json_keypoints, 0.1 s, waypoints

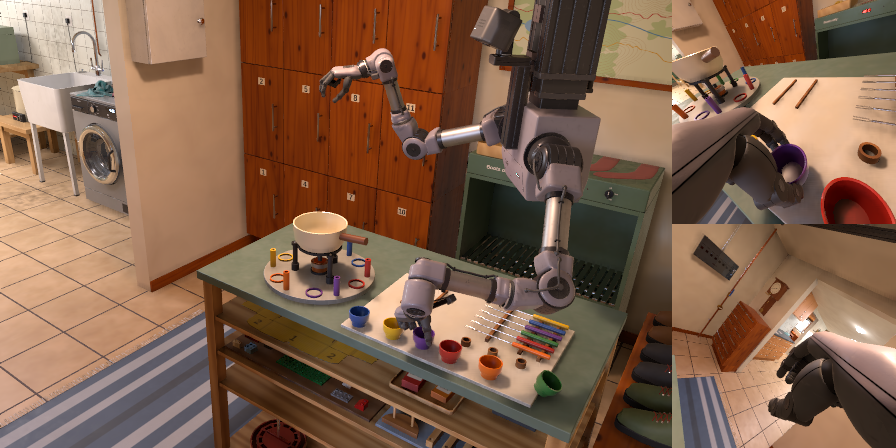R 644 -405 500, 46 -2 -89, 89 9 45, 30, tips 15 25 125, 22 69 125, 5 70 125, -11 40 66, -27 38 59. L 370 383 47, -30 -8 -95, -27 96 0, 50, tips 15 -13 124, 23 -78 125, 5 -78 125, -11 -40 61, -27 -38 55. Base. Camera 617 1672 931, 0 -91 -41, -100 -1 3
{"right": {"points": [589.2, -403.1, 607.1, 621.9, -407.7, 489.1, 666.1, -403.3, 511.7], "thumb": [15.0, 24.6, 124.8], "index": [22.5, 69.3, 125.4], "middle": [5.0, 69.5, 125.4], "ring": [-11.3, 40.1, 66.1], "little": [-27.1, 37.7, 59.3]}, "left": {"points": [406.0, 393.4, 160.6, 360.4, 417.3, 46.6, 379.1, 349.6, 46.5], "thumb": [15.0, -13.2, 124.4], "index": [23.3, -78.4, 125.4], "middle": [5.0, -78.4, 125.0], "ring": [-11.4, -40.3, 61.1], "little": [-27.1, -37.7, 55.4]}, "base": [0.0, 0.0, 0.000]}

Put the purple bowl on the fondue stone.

{"right": {"points": [589.5, -402.1, 606.2, 622.2, -406.7, 488.2, 666.4, -402.4, 510.8], "thumb": [15.1, 24.5, 124.7], "index": [22.1, 69.4, 125.3], "middle": [5.0, 69.6, 125.4], "ring": [-11.6, 40.6, 65.6], "little": [-27.1, 37.6, 59.0]}, "left": {"points": [422.3, 380.3, 209.3, 378.7, 397.8, 95.4, 393.2, 343.9, 95.2], "thumb": [15.8, -30.2, 121.8], "index": [22.4, -69.0, 124.4], "middle": [5.0, -69.0, 123.2], "ring": [-11.5, -41.3, 56.7], "little": [-27.1, -38.2, 53.1]}, "base": [-0.4, -0.4, 0.000]}
